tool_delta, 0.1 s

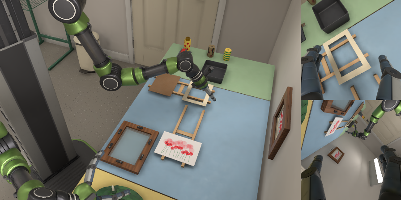R -123 771 451, 61 11 78, -56 -64 53, 126, tips 0 -79 143, 12 78 144, -12 78 144. L 270 879 1000, 36 80 48, 54 24 -81, 126, tips 0 79 143, 12 -78 145, -12 -78 145. Base. Camera 1722, 0 69 72, 100 0 0

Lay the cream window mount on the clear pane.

R500500500i500500501m500500501 L494490513500484480500t500500500i500500500 B500500500
